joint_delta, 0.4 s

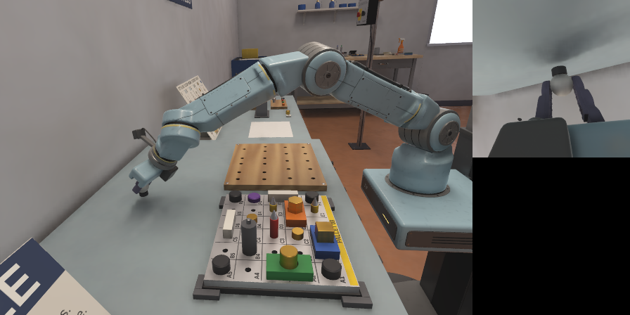R joints -26 58 -12 59 -34 38 -135, 807 203 32, 62 -17 -77, 26 96 0, 30. Torso joints 464. Base. Camera 489 820 359, 13 -92 -38, -99 -12 -5

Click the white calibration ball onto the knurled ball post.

R398366465655503488518490 T501 B500500500
